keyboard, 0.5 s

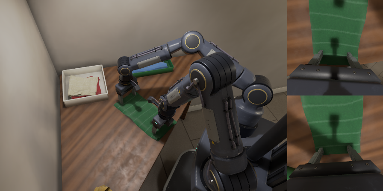R -51 875 676, 4 100 -4, -71 0 -70, 80. L 116 875 504, -7 99 7, 71 0 71, 80. Base. Camera 889, 3 78 62, 100 -4 0

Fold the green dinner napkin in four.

R> a9 s30 q13 L> d23 w6 q13
